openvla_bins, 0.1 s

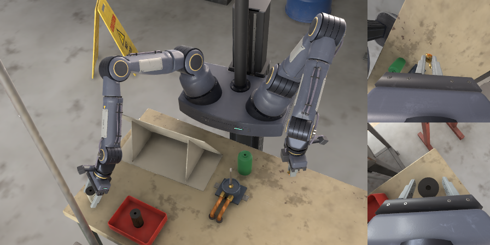R -364 291 1647, -43 78 46, -48 -63 61, 70. L 375 166 1460, 9 66 75, 8 74 -67, 15. Base. Camera 2247, -9 -66 -75

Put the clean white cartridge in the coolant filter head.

127 128 128 128 128 128 69 128 128 128 128 128 128 0 128 128 128
